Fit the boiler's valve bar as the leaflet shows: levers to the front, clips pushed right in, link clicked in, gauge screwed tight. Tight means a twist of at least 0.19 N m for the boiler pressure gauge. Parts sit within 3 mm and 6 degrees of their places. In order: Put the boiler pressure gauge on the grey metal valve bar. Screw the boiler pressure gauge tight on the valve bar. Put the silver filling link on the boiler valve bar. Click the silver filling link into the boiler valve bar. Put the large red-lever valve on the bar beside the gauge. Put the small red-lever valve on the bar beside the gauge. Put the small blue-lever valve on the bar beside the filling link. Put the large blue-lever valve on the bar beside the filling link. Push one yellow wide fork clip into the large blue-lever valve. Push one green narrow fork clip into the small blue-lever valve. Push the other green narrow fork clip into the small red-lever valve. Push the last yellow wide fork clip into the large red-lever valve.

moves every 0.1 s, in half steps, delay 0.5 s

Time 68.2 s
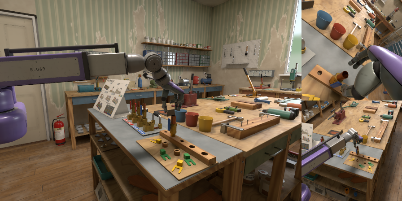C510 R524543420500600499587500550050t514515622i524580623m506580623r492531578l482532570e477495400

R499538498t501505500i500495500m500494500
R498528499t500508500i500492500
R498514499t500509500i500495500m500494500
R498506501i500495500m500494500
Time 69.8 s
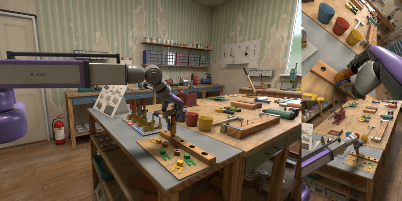C510 R524555420500600500587500550031t515523621i524569623m507570623r492530572l484531563e476504399

R499484498t501521493i498487497m500487496
Rt502521494r500500497l500501499
hold
hold
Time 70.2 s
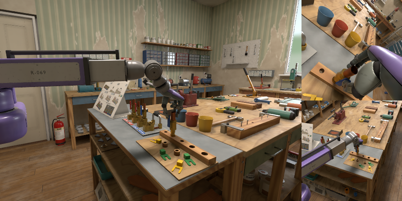C510 R524548420500600500587500550031t515524621i524569623m506570623r492528568l483530559e476498399

hold
hold
hold
hold
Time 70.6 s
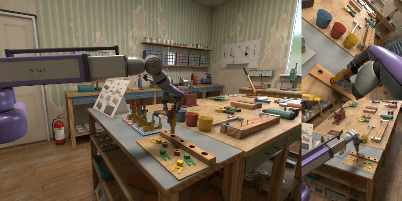C510 R524546420500600500587500550030t515524622i524568623m506569623r492528565l483531557e477497399

R496498499
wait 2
R500496500
hold
R495494505
R490492517
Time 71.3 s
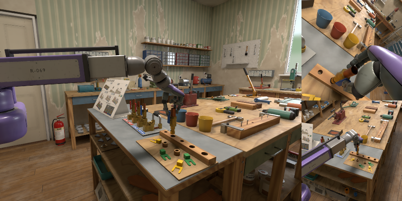C510 R524546420500600500587500550030t515524622i524568623m506569623r492528564l483531557e476497399

R483488538
R473484563
R463480585500502500500
R457478596
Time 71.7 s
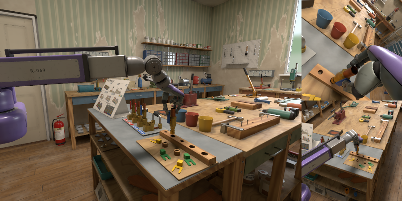C510 R523545421500600500587500550030t515524622i524568623m506569623r492528564l483531557e476497400

R449478596
R434482588500500500500
R426488565
R428492542500500500500
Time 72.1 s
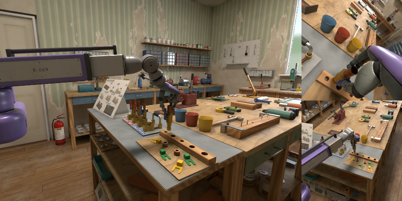C510 R518543433500600500587500549030t515524622i524568623m506569623r492528564l483531557e471495410

R448496522
R473498509
hold
R499496498500500500500
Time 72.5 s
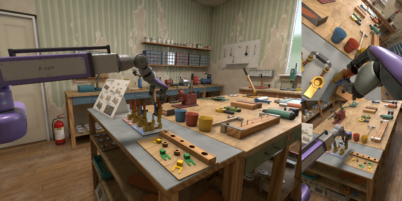C510 R505540451500600499587500549030t515524622i524568623m506569623r492528564l483531557e460493425

hold
Rt501521494r499501498
R499500496
R501510496
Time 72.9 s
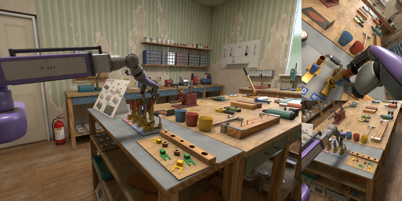C510 R499540454500600499587500549030t515524622i524568623m506569623r492528564l483531557e453493427

R501520496499498498500
R499532496
R498540499
R498536499
R498526499
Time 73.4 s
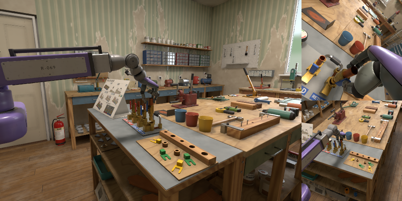C510 R499541454501600499587500549030t515523622i524567623m506569623r492529564l483531556e453493427

R499512498
hold
hold
Rt500511497i499494499m500494498r500500499
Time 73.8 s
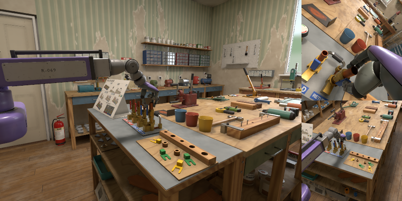C510 R499548454501600499587500550030t515523622i524567623m506569623r492529564l483531556e453500426

R499498498t499500500i500501500m500501500r500500499
Rt500499500r499500500
Rr499500500
Rt500499500i500501500m500501500r500500499
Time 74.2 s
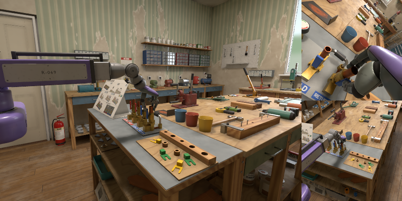C510 R499551453501600499587499550032t514522622i524568623m506569623r492529564l483531556e453501426

R499496498i500502500r500500501l500500501
R499486498t500496500i500506500m500506500
R500472500t500493500i500509500m500508500r500500503l500499505
R500466500t500495500r500502509l501499507
R499466498t500498500l500500506
R499480498r500501506l500500506
Rr499501505l500502507
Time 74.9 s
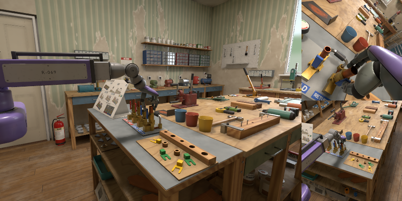C510 R499549453501600499587499550040t514519622i524573623m506574623r492529565l482531557e453500426

Rl500502506
Rl500501502
Rl500501502
Ri499502500m500499499
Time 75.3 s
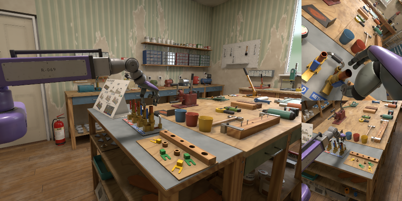C510 R499544453501600499587499550049t514515622i524579623m506579623r492530574l482531564e453496426

Rt501494501i498508500m500490497
Rt500485501i495516498m499474487
Rt500479500i494520496m499468479
Rt500481499i494516496m501471470
Rm501483477
Rm501493488
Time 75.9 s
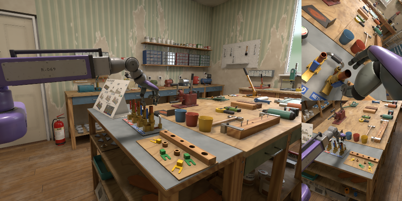C510 R499544454501600499587499550049t514515622i523580623m506578623r491531578l482532570e453496426

Rm501497495
hold
R504498491500494500500t500503500i499497501
R515502479500482500500t500507500i499494502m500500499
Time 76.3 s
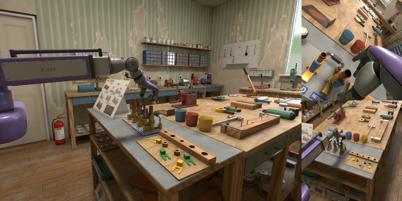C510 R499544454501600499587499550064t515493623i517602619m505541596r491531578l482532570e453496426

R531506461500464500500t500510500i500491503
R547512438499444502500t500511500i500490503
R553516420497430503500t500511500i500490502
R548520410496424501500t500511500i500490502
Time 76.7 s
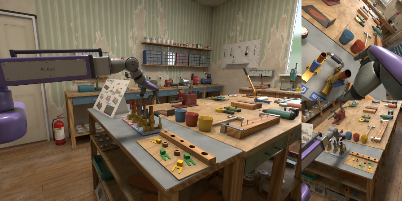C510 R499544453501600499587499550065t515490622i516603619m507536587r491531578l482532570e453496426

R539522405496424499500t500510500i500490501
R531524401494424500500t500507500i500489501
R526526398492424500500t500506500i500489500
R522530397490424501500t500504500i500490500
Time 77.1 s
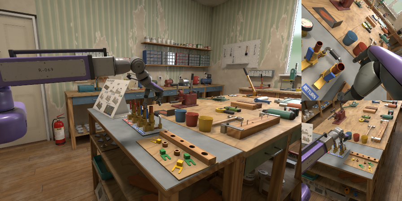C510 R506546444501600498567501574047t515502622i515592622m506536587r491531578l482532570e469497412

R520532395490424501500t500505500
R517532394490424501500t500507500i500496500
R517532394490424503500t500508500
R518536396490424503500t500498499i500496499
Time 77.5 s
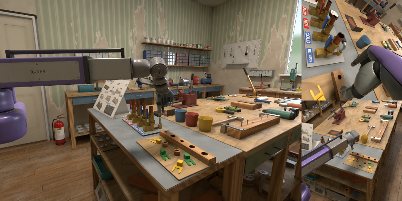C510 R515551424504600495518504598029t515513622i515579623m506536587r491531578l482532570e489501394

R518538398490426501500t501506498i501490499m500499498r500499498l501500499
R517536402490428501500t500503500i500501500m499500500r501500500l500500501
R514530422492442500500m500500501
R510522445494460502500
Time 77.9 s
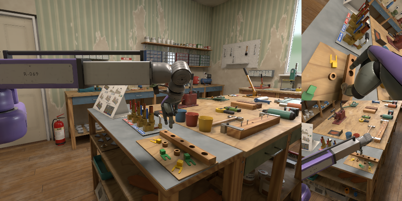C510 R519557402508599493464510593018t515520622i515570623m506536587r491531578l482532570e505505380

R504512470495478503500
R501502487496490501500r499500500
hold
hold
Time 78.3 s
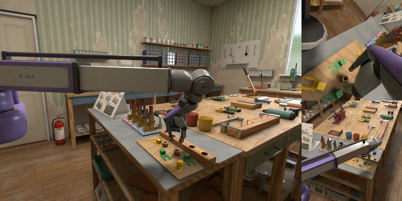C510 R524565381512599493422514562011t515525622i516566623m506536586r492531578l482532570e517511371

hold
R499510496
R500522492
R499534488
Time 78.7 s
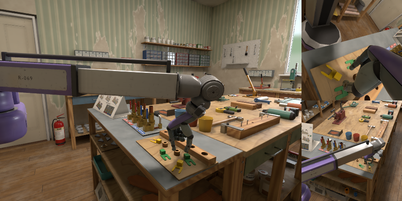C510 R525568376512599494414514549013t515525622i515570623m506536587r491531578l482532571e519513370

R498540486t500502500i500496500
R499536488t500505500i500493499
R498524492t500505500
R497514497498500501500t500505500
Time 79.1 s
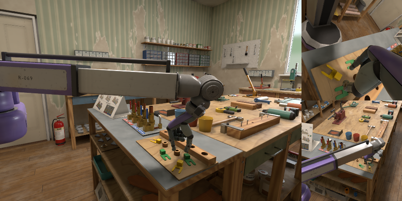C510 R525570375512599493414514549013t515525622i515570623m506536587r491531578l481532571e519515370

R498506499t500505500
R499502498t500505500i500501500
Rt500501500i500505501
Rt500505498i500498500m500500498r500500498l501500499
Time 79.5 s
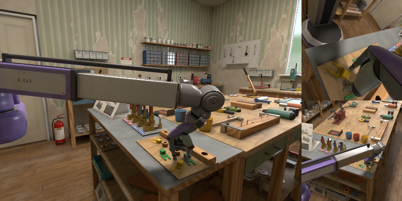C510 R525577373512599493414514549007t515528622i515565622m506536587r491531578l481532571e519521368

Rt501510496i501491498m500498496r500499496l502499496
R498500501t501513495i502487497m500498496
R498498501m500498496r500499496l502499496
R498488501t501513496i502486497m500498496r500499496l502500496
